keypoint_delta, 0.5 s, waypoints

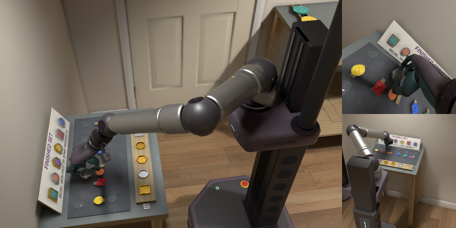R -312 1035 760, -1 100 1, -98 -1 -22, 18, tips 17 23 107, 17 70 108, 6 44 67, -10 41 60, -21 40 54. Base. Camera 1917, -1 70 71, 100 1 0

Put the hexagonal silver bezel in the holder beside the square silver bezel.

R561490608482500505514500503t500503499i500496499m500501499r500501498l500500500 B500500500
